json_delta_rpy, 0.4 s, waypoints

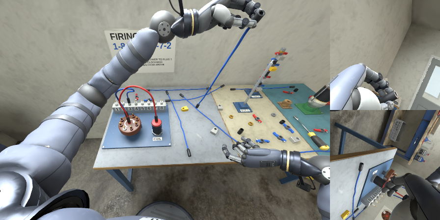R 418 -189 187, 80 44 -40, -56 79 -25, 65, tips 15 7 124, 24 87 125, 7 87 125, -10 40 66, -22 39 60. L 540 -99 561, -21 -96 -19, -85 28 -46, 11, tips 14 -33 124, 23 -59 126, 6 -59 125, -10 -42 56, -22 -41 51. Base. Camera 127 19 639, 65 16 -74, 24 -97 0

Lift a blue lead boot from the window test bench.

{"right": {"position": {"x": 2.6, "y": 29.1, "z": -26.9}, "thumb": {"thumb_x": 0.0, "thumb_y": -0.2, "thumb_z": 0.0}, "index": {"index_x": -0.1, "index_y": 0.3, "index_z": -0.2}, "middle": {"middle_x": 0.0, "middle_y": 0.2, "middle_z": 0.0}, "ring": {"ring_x": -0.1, "ring_y": 0.0, "ring_z": -0.6}, "little": {"little_x": 0.3, "little_y": 0.0, "little_z": 0.5}}, "left": {"position": {"x": 3.0, "y": 42.1, "z": -22.7}, "rotation": {"roll": -1.7, "pitch": -0.4, "yaw": -10.4}, "grip": 0.00, "thumb": {"thumb_x": 2.7, "thumb_y": -22.3, "thumb_z": -8.4}, "index": {"index_x": -2.1, "index_y": 13.2, "index_z": -5.0}, "middle": {"middle_x": -0.4, "middle_y": 8.8, "middle_z": -4.2}, "ring": {"ring_x": -0.2, "ring_y": -0.2, "ring_z": -0.3}, "little": {"little_x": 0.7, "little_y": 0.8, "little_z": 0.7}}}
